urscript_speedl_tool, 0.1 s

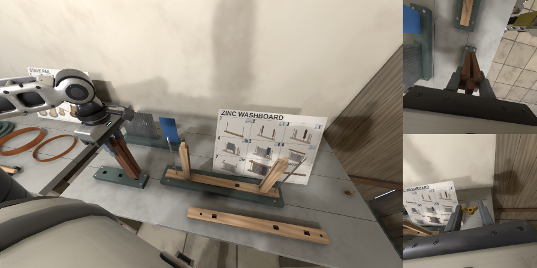R 579 252 159, -2 41 91, 100 0 2, 35. L -272 340 281, 0 100 0, -19 0 -98, 36. Base. Head 24 45. Camera 584, 0 70 71, 100 0 0

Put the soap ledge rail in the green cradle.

speedl(in_tool([0.000, 0.000, 0.000, 0.00, 0.00, 0.00]), a=5) # right
rq_move(197) # right
speedl(in_tool([0.217, 0.015, -0.014, 0.00, 0.00, 0.00]), a=5) # left
rq_move(195) # left
set_base([0.000, 0.000, 0.00])
set_head([0.00, 0.00])
